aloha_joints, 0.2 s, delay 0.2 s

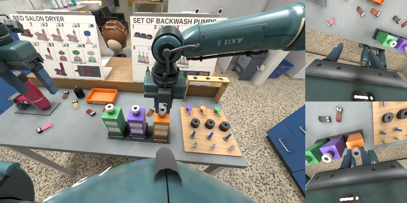R joints 112 16 -102 107 -71 80 -93, 366 -4 164, 0 -1 -100, 1 -100 1, 26. L joints 123 79 -95 120 -70 110 -133, 331 351 257, 1 0 -100, 6 -100 0, 76. Torso joints 345. Base. Head 5 46. Camera 110 7 466, 69 6 -72, 9 -100 0
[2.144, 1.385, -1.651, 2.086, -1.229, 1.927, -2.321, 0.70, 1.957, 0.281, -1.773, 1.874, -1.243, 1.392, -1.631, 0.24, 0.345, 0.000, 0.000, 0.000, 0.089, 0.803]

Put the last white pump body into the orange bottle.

[2.144, 1.385, -1.651, 2.086, -1.229, 1.927, -2.321, 0.70, 1.956, 0.280, -1.773, 1.871, -1.243, 1.393, -1.633, 0.37, 0.345, 0.000, 0.000, 0.000, 0.090, 0.802]
